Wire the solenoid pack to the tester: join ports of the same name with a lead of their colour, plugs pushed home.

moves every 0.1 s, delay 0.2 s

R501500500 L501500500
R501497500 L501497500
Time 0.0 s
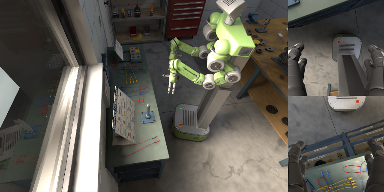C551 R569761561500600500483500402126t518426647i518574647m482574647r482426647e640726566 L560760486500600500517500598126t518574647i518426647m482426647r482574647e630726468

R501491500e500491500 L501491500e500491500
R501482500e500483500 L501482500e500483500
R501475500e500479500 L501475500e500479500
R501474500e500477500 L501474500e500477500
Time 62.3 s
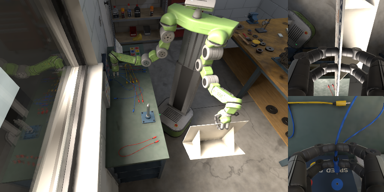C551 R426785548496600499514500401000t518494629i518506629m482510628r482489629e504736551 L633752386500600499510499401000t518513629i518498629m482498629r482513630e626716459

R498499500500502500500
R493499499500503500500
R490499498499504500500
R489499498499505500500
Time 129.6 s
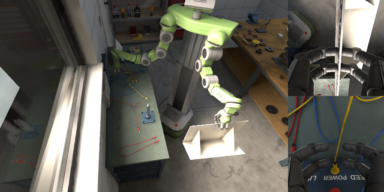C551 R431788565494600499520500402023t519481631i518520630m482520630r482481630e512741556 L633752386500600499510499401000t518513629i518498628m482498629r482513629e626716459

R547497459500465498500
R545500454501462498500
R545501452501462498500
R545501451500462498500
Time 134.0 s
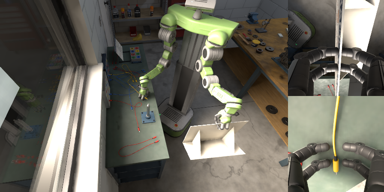C551 R499813497499600500563500578021t519482630i518519630m482519630r482481630e549748555 L634752386500600499510499401000t518513629i518498628m482498629r482513629e626716458

hold
Rt500503501i500496501m500496501r500504501
Rt500503501i500496501m500496501r500504501
Ri500496501m500496501r500504501
Rt500503500i500495500m500495500r500505500
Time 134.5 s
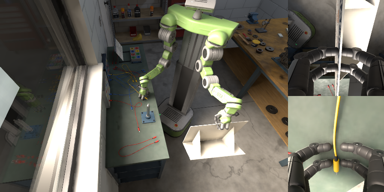C551 R499813496499600500563500578012t519486630i518514630m482515630r482486630e549748555 L634752386500600499510499401000t518513629i518498628m482498629r482513629e626716459

Rt500503500i500495500m500501500r500499500
Rt500504500i500495500m500501500r500499500
Rt500504500i500495500
Rt500504500i500495500
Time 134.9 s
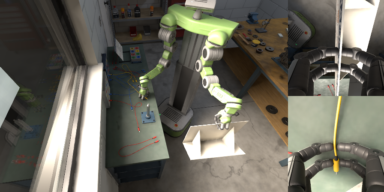C551 R499813496499600500563500578003t519490631i518509631m482513630r482487630e549748555 L634752386500600499510499401000t518513629i518498628m482498629r482513629e626716458

Rt500504500i500495500
Rt500500499i500499500m500499500r500501500
Rt500508494i500486491m500486492r500514492
Rt500516487i500475480m500475482r500525482
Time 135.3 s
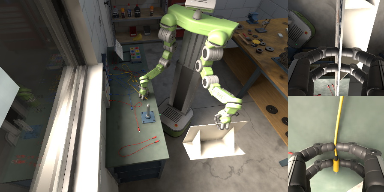C551 R499813496499600500563500578000t519492631i518507631m482514631r482487631e549748555 L634752386500600499510499401000t518513629i518498628m482498629r482513629e626716458

Rt500522482i500469471m500470474r500531474
Ri500471473m500471476r500530475
Rt499519485i500472475m500472478r500530476
Rr500529477
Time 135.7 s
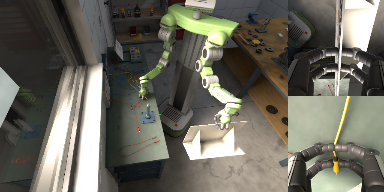C551 R499813497500600500563500578000t519495628i518504628m482510628r482489628e549748555 L633752386500600499510499401000t518513629i518498628m482498629r482513629e626716458

hold
Rm500471478
hold
R500497501
R500493501r500530477
R499484501499501500500
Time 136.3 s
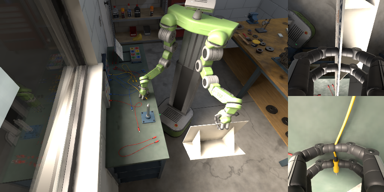C551 R499813497500600500563500578000t518495629i518504629m482510628r482489628e549748555 L633752386500600499510499401000t518513629i518498628m482498629r482513629e626716459

R498476500499502500500
R493470499500508499500
R487468497500514499500m500471477r500530476
R478471494500524499500
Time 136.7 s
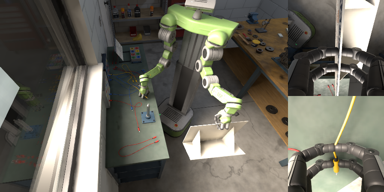C551 R498806497500600500564501576000t518495629i518504629m482510628r482490629e549746554 L633752386500600499510499401000t518513629i518498628m482498629r482513629e626716459

R470475492500532500500
R463480490499539500500
R460484490499543500500
R459487490499545499500
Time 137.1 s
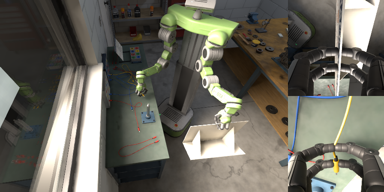C551 R488795493500600499588500548000t518495629i518504629m482510628r482490629e541745546 L633752386500600499510499401000t518513629i518498628m482498629r482513629e626716458

R459486489499546500500
R459486489499546500500
R459486489499546501500
R459486489499546501500
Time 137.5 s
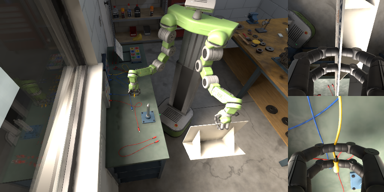C551 R471789488500600498599500485000t518495629i518504629m482510628r482490629e528743537 L633752386500600499510499401000t518513629i518498628m482498629r482513629e626716459

R459486490499546501500
R459486489499545501500
R460487489499544502500
R464491490499539502500
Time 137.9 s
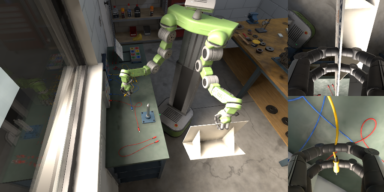C551 R454784484498600498569500428000t518495629i518504629m482510628r482490629e514739528 L633752386500600499510499401000t518513629i518498628m482498629r482513629e626716459

R468497492499533502500
R475503495499524501500
R483506497500516501500
R491508499500508501500
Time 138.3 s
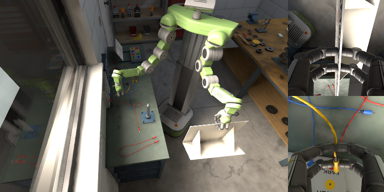C551 R440782479496600499524500403000t518495629i518504629m482510628r482490629e504734522 L633752386500600499510499401000t518513629i518498628m482498629r482513629e626716459

R496507500
hold
R500500501
R500499501
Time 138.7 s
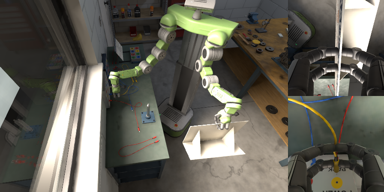C551 R436785478495600500514501401000t518495629i518504629m482510628r482490629e502733522 L633752386500600499510499401000t518513629i518498628m482498629r482513629e626716459

hold
hold
R496499501
R491499500
R488498500499500499500
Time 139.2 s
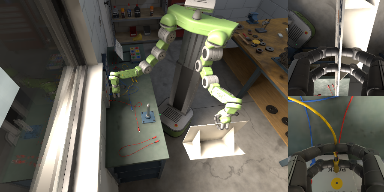C551 R435785478495600500514500401000t518495629i518504629m482510628r482490629e502733521 L633752386500600499510499401000t518513629i518498628m482498629r482513629e626716459

R489499500
R490499500
R493499500
R494499500
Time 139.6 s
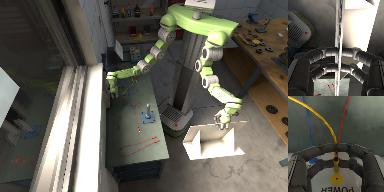C551 R430785478496600499514500401000t518495629i518504629m482510628r482490629e498730520 L633752386500600499510499401000t518513629i518498628m482498629r482513629e626716459

R494498500
R494499501
R495498500
R495498500
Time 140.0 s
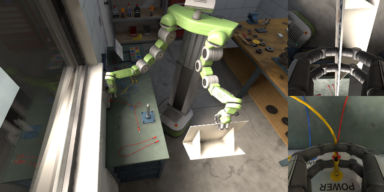C551 R428784477496600499514500401000t518495629i518504629m482510628r482490629e495728519 L633752386500600499510499401000t518513629i518498628m482498629r482513629e626716459

R494498500
R493498500
R493498500
R493498501
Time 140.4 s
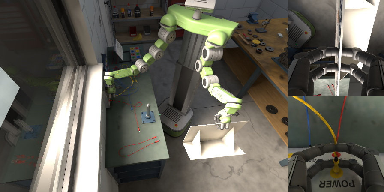C551 R426784477496600499514499401000t518495629i518504629m482510628r482490629e493726519 L634752386500600499510499401000t518513629i518498628m482498629r482513629e626716459

R491498500
R491498500
R491497500
R491497500
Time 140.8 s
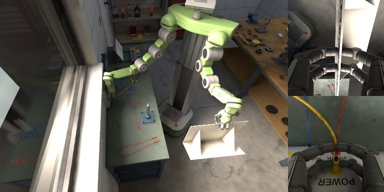C551 R424784477496600499514499401000t518495629i518504629m482510628r482490629e492724518 L634752386500600499510499401000t518513629i518498628m482498629r482513629e626716459

hold
hold
R492498501
R497498501
R501498502
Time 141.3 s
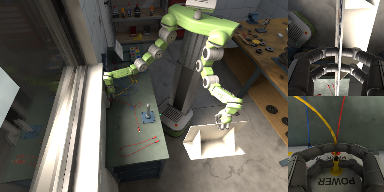C551 R424784477496600499514499401000t518495629i518504629m482510628r482489629e492724518 L634752386500600499510499401000t518513629i518498628m482498629r482513629e626716459

R502499502
hold
hold
hold
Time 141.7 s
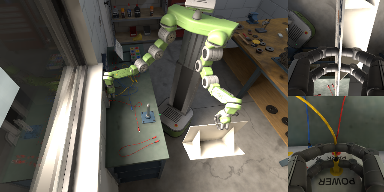C551 R424784477495600499514499401000t518495629i518504629m482510628r482490629e493726518 L633752386500600499510499401000t518513629i518498628m482498629r482513629e626716459

hold
hold
R502498501
hold
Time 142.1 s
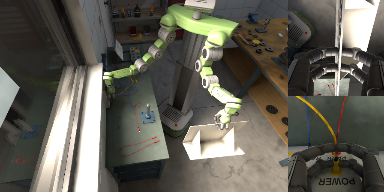C551 R424784477496600499514500401000t518495629i518504629m482510628r482490629e493726518 L633752386500600499510499401000t518513629i518498628m482498629r482513629e626716459

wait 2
Rm500471477r500529477
Rt500512491i500480484m500478485r500522485
R503499502t500498498i500499496m500494496r500506496
Rt500488502i500513501m500507501r500493501
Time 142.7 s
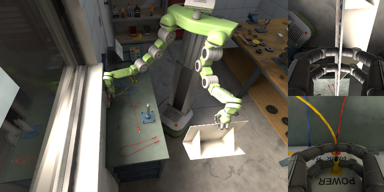C551 R424784477496600499514499401000t518494629i518504629m482510629r482490629e493726518 L633752386500600499510499401000t518513629i518498628m482498629r482513629e626716459

Rt500486503i500517502m500509502r500491501
R501499501t500488503i500516503m500509502r500490502
Rt500495500i500507501m500505501r500495501
Rt500500499i500501500m500501500r500499500
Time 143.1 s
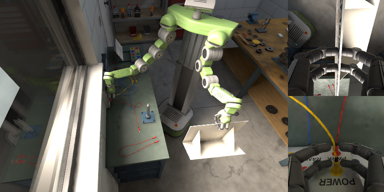C551 R425784477496600499514499401022t518480631i518519630m482519630r482481630e493726519 L634752386500600499510499401000t518513629i518498628m482498629r482513629e626716459

Rr500501500
hold
Ri500499500
R502496502
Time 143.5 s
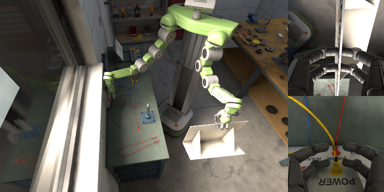C551 R425784477496600499514499401024t518480630i518520630m482520630r482481631e493726519 L633752386500600499510499401000t518513629i518498628m482498629r482513629e626716459

R503493502
R504487503
R505481506
R505478515500500501500
R505477525
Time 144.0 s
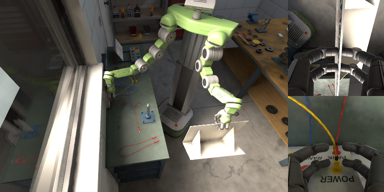C551 R426780477495600499514499401023t518480630i518519630m482520630r482481631e494726519 L633752386500600499510499401000t518513629i518498628m482498629r482513629e626716459

R505480538500500502500
R505484548500500503500
R505489555500500503500
R505492559500500503500
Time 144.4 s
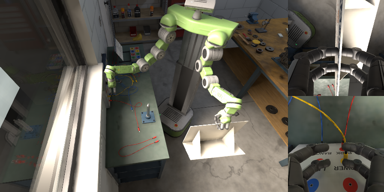C551 R428772489492600498514499401023t518480630i518519630m482520630r482481631e499731527 L633752386500600499510499401000t518513629i518498628m482498629r482513629e626716459

R505493561500500503500
R505494561501500503500
R504493561501500503500
R504494559500500503500
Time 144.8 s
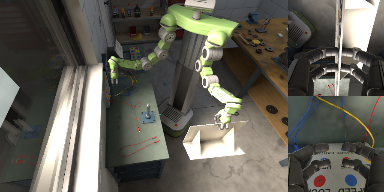C551 R430768512487599497514499401023t518480630i518519630m482520630r482481631e506735539 L633752386500600499510499401000t518513629i518498628m482498629r482513629e626716459

R504494553500500502500
R504495544501500502500
R503496531
R502498520501500501500
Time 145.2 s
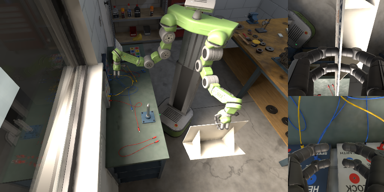C551 R431766534483599497514499401023t518480630i518519630m482520630r482481631e511737547 L633752386500600499510499401000t518513629i518498628m482498629r482513629e626716459

hold
R500499503
R500499501
hold
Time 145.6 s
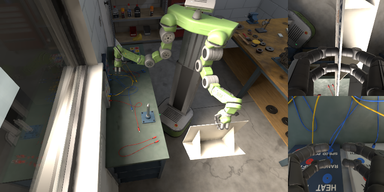C551 R432765541482598498515500401023t518480630i518519630m482520630r482481631e512737549 L633752386500600499510499401000t518513629i518498628m482498629r482513629e626716459

hold
hold
R500500501 Lt500489493m500517486
hold
R500500500
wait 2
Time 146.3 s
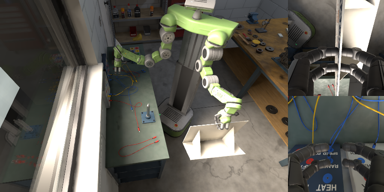C551 R431765541482598498514501401023t518480630i518519630m482520630r482481631e511737549 L633752386500600499510499401000t518513629i518498628m482498629r482513629e626716459

hold
R501502501 L501501501
R500508501e500509500 L501508501e500507500
R500517501e499518500 L500516501e500515500
R501524501e500524500 L500522501e500522500
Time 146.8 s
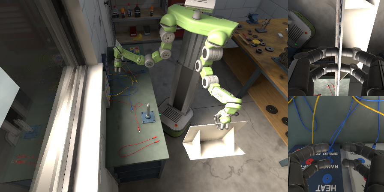C551 R431767541482598498514501401023t518480630i518519630m482520630r482481631e512739549 L633754386500600499510499401000t518513629i518498628m482498629r482513629e626717459

R501525501e501525500 L500523501e500525500
R501521501e500523500 L501521501e500523499
R500514501e499517500 L501514501e500516499
hold
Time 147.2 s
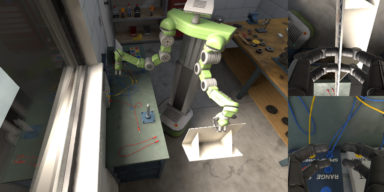C551 R431777541482598498514501401023t518480630i518519630m482520630r482481631e512748549 L633763386500600499510499401000t518513629i518498628m482498629r482513629e626727459

hold
hold
hold
R499500507499501500500
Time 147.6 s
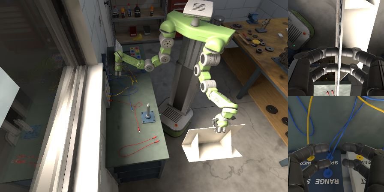C551 R431778541482598498514501401023t518480630i518519630m482520630r482481631e511750549 L633765386500600499510499401000t518513629i518498628m482498629r482513629e626728459

R497500515500503499500
R494501527500505498500
R491503538500506497500
R488506551500508496500
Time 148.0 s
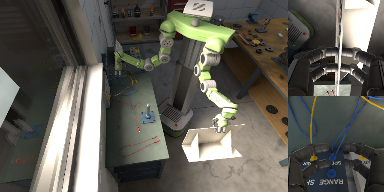C551 R430778547483599498511500401023t518480630i518519630m482520630r482481631e510750551 L633765386500600499510499401000t518513629i518498628m482498629r482513629e626728459

R486508559500510495500
R485509564500511495500
R485511565500511495500
R485514563500510495500
